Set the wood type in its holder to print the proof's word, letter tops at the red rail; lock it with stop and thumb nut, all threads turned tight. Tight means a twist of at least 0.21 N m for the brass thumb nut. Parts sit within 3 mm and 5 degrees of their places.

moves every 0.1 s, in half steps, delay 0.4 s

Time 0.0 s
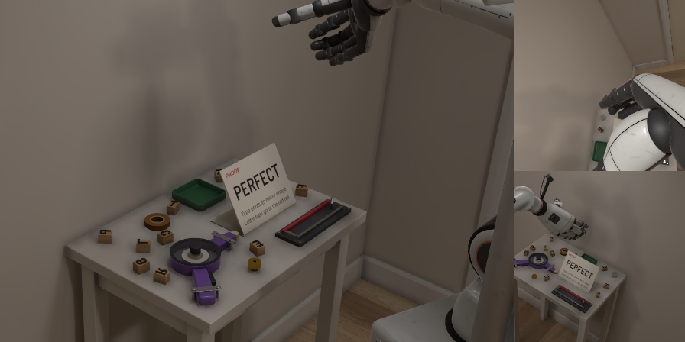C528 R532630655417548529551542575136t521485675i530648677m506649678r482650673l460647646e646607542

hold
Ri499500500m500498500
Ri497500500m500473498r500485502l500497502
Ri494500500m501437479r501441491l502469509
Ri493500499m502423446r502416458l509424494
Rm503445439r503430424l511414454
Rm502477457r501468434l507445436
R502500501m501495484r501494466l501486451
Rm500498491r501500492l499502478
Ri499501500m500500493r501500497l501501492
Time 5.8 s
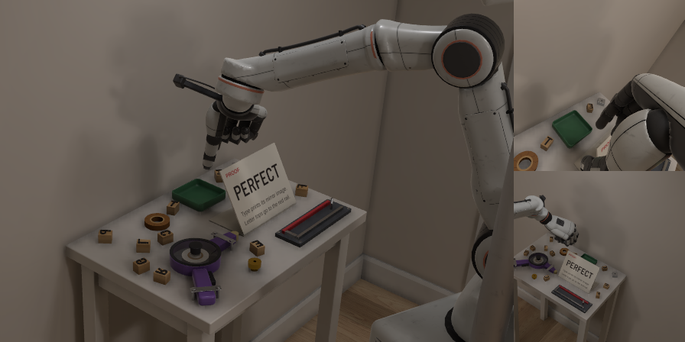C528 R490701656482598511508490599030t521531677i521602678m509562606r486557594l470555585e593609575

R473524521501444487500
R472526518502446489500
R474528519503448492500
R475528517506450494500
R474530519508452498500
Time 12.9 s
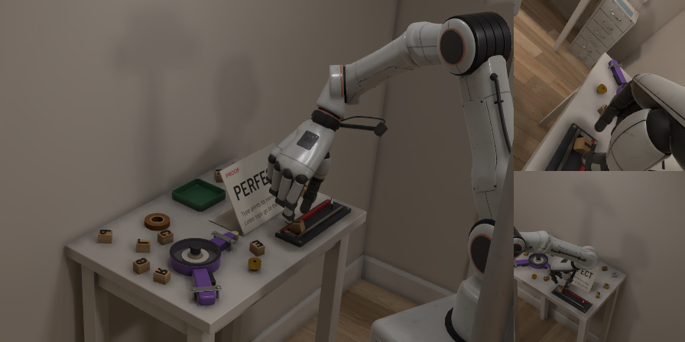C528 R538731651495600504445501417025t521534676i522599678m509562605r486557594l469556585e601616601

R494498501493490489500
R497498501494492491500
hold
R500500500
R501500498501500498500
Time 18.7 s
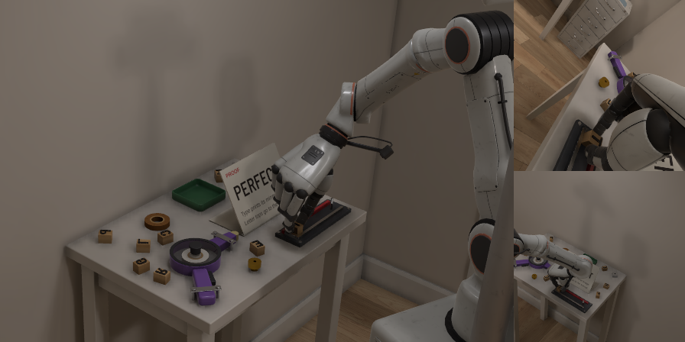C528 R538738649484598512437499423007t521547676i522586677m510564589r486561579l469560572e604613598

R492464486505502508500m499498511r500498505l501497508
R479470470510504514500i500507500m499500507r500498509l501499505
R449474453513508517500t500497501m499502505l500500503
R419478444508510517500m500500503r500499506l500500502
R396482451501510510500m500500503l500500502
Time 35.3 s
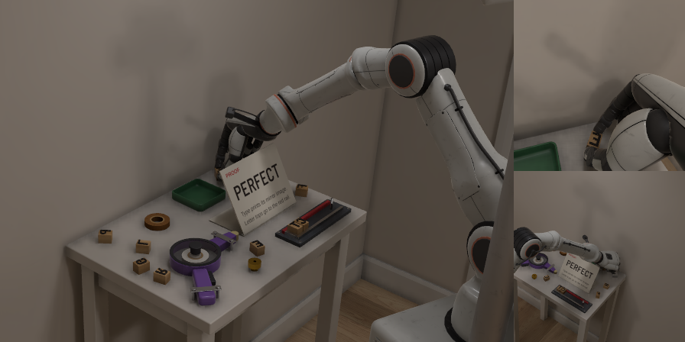C528 R495736712464593502478490597009t522545676i522589678m510562593r486558583l470558575e586627609

R551408438516484489500
R557420432517482485500
R562436425515480481500
R563450424510480480500
R559468429504480479500
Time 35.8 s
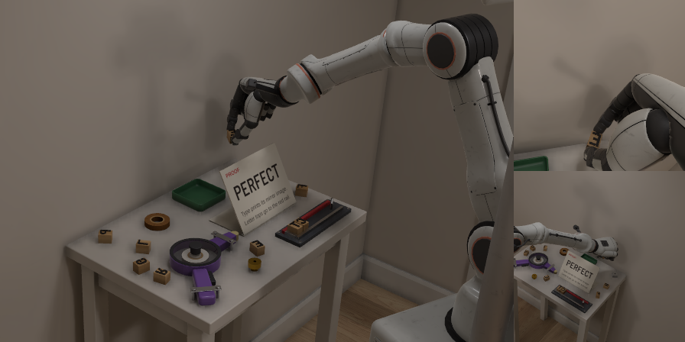C528 R505706703465592514468474591010t522545676i522589678m510564590r486560580l469559572e601611590

R555480435498480480500
R553494443495480482500
R549504448491478487500
R546514453489478491500
R546522458487478494500
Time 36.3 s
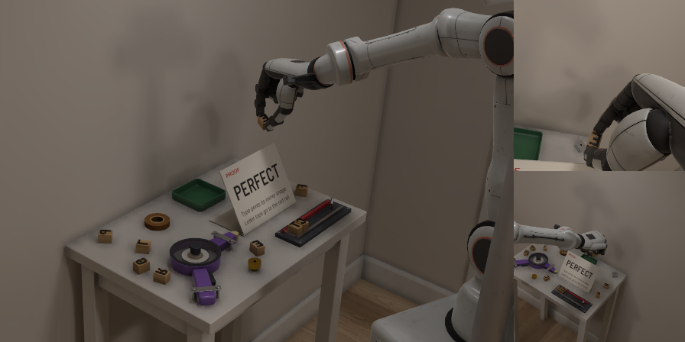C528 R522692685477595520448471580011t522545676i522589678m510564589r486560580l469560572e617603570

R544532461485480498500
R542542463483480504500
R541562465483482508500
R542580467481484512500
R533598474476490511500
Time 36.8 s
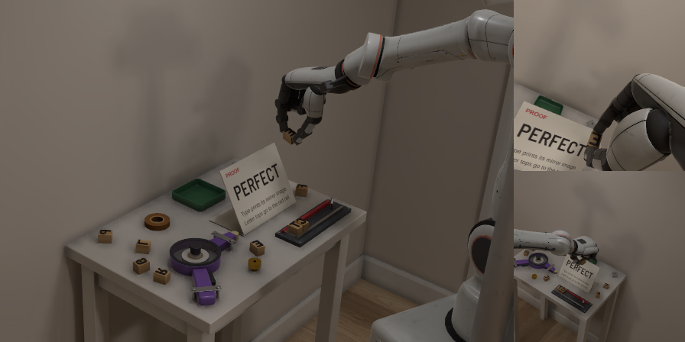C528 R535695671482598510432481570011t522545676i522589678m510564589r486560580l469560572e623603563

R526614481476494508500
R515608491476498504500
R509592496479500499500
R506548499489500498500
R502514497
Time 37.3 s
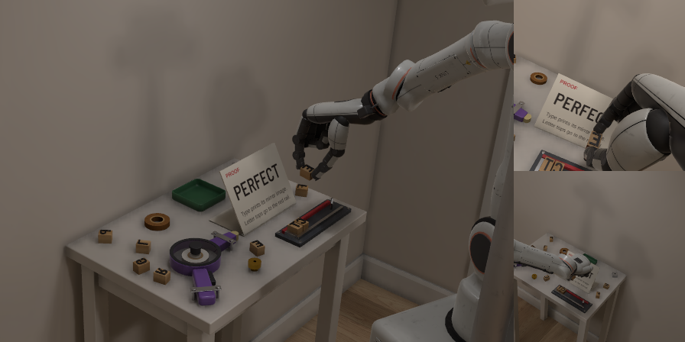C528 R544716661474596490424486563011t522545676i522589678m510564589r486560580l469560572e619604573

hold
Rt500510497r500501499
hold
R501502498499496502500
R499504497499494502500
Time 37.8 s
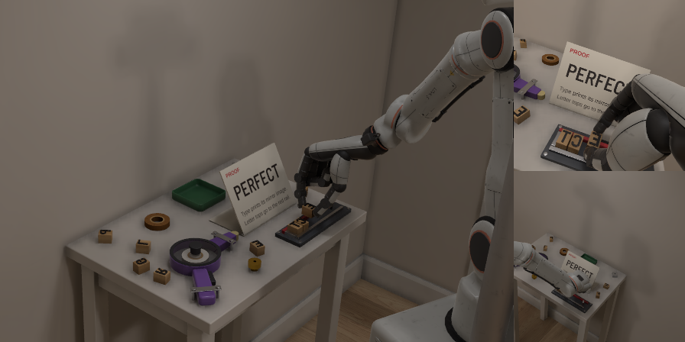C528 R546732660474594478423493564011t522545676i522589678m510564589r486560580l469560572e616606584

R499508497
R499508497
R501510498
R499510497
R499510494
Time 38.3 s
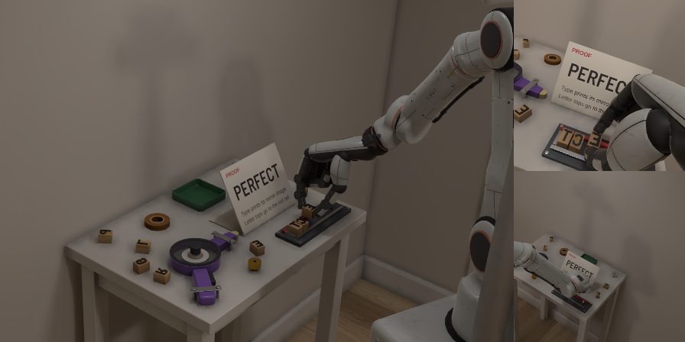C528 R546732660474594478422493562010t521545676i522589678m510564589r486561579l469560572e615607586

R497508493
R497508493
R499508494
R499508494
R498508496
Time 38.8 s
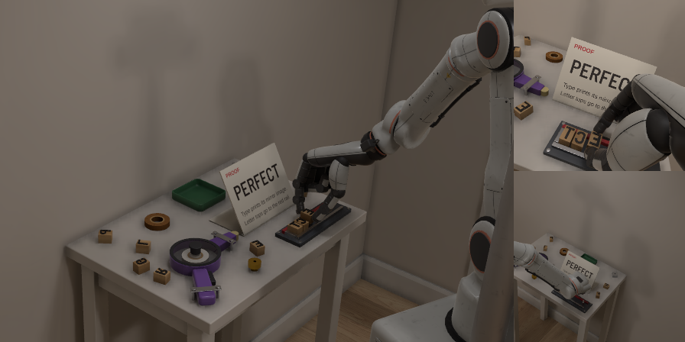C528 R545735659474594477422493562010t521545676i522589678m510564589r486561579l469560572e615607588

R499510497
R501498498
R501498498
hold
hold
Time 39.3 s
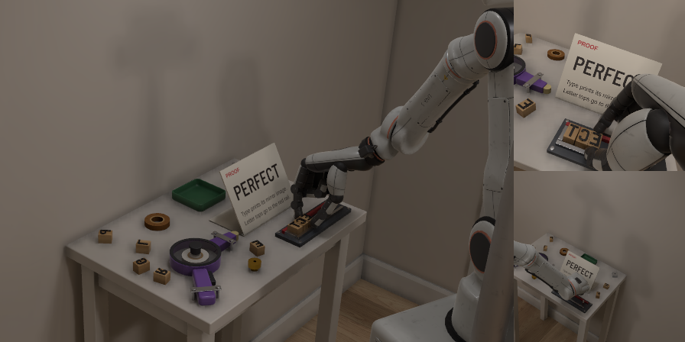C528 R544738658474594478422493562011t521545676i522589678m510564589r486561579l469560572e614608589

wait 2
R501500498t500508499i501491498
Rt500503499i500496499
Rt500499500i500501500
Ri500501500
R500496500t500498500i500502500
R500492500t500497500i500502500
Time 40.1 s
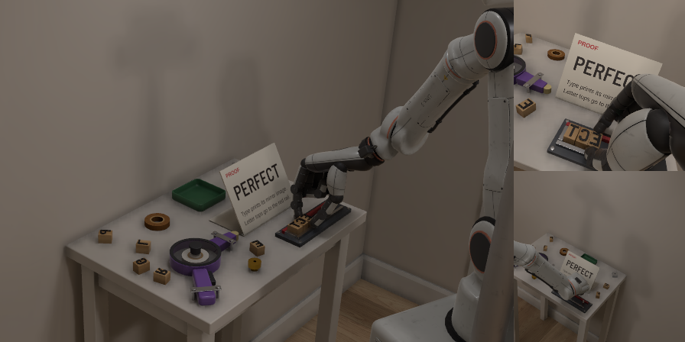C528 R544738658474594478422493562010t521545676i522590678m510564589r486561579l469560572e614608588

R501480498t500495500i500504500m500500501r500500501l500500501
R502466501502498501500t500489500i500509500m499501505r500499502l500499502
R502450508515496498500t501487501i500512500m499498509r500497509l501497508
R500436519529494495500t501489501m500495508r500498506l502495507
R499416535544488490500m500498508l501498507
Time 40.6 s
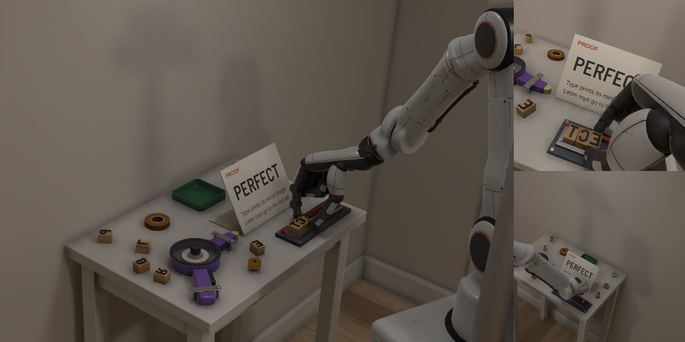C528 R544737658474594478422493562015t521542676i522593678m510564589r486561579l469560572e615607587

R502404553554484487500m500500507r500498505l500501504
R499404568549482486500i500501500l500501504
R501412581539480487500m500500503r500498504
R500434585521476490500r500500503
R501458584504474493500m500500501r500501502l501499501
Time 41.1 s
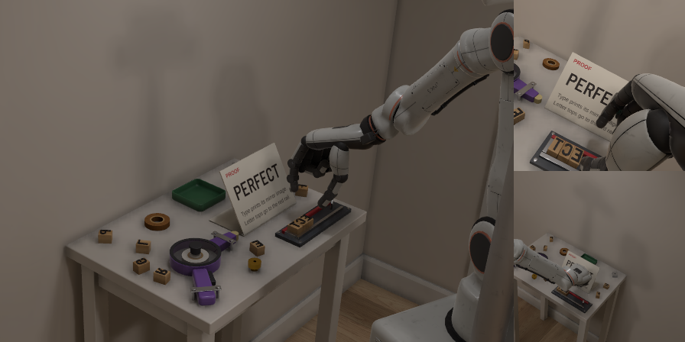C528 R544720665479598501417482553034t522528677i522605678m509561601r486558587l469555581e619603572

R501486577490476494500r500501502
R501510565480480494500
R500536552475484494500
R499556542474486493500
R500578533473488490500
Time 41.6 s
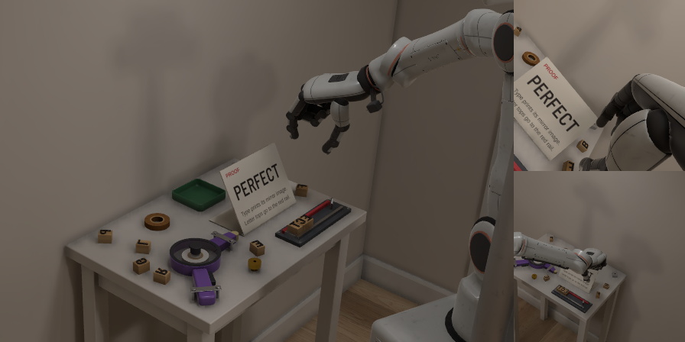C528 R545702688486597520406481529035t522527677i522606678m509562605r486556593l470556584e616606584

R500592526475492491500
R499596516478496493500
R500588507484498495500
R499550502494500498500
hold
